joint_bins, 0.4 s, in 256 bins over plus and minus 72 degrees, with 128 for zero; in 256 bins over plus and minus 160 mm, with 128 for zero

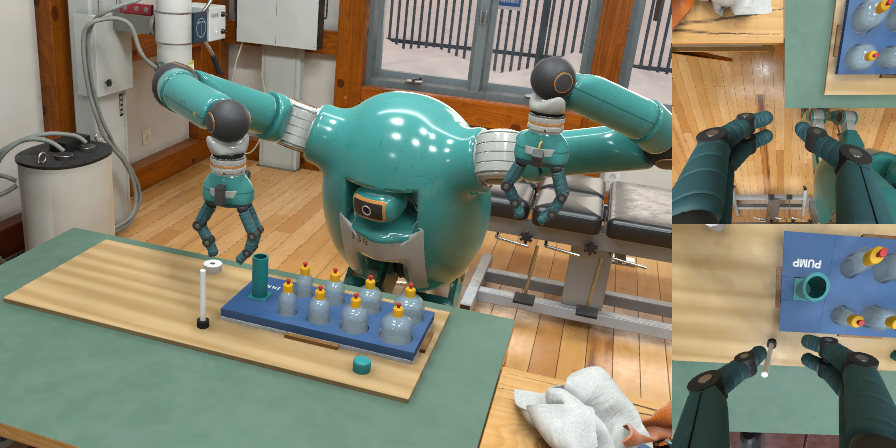R joints 136 61 -91 90 111 -89 -44, 554 -143 145, -1 0 -100, -16 99 0, 38, tips 0 -28 145, 12 27 147, -12 27 147. L joints 146 111 -77 127 -55 110 -38, 331 338 243, 0 0 -100, 0 -100 0, 24, tips 0 21 145, 12 -20 146, -12 -20 146. Torso joints 338. Base. Camera 1638 483 690, -87 -34 -36, -39 92 6

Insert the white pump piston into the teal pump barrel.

124 122 131 109 124 123 89 76 128 128 128 128 128 128 128 128 128 128 128 128 128 128 128 128 48 128 128 128 128 128 128 128 128 128 128 128 128 128
